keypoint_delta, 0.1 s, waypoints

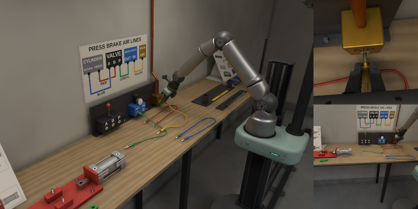R 58 691 1559, -38 88 30, 62 0 78, 13. Camera 1598, 1 42 91, 100 -2 0

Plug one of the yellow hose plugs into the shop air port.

R484500513507500509491500489
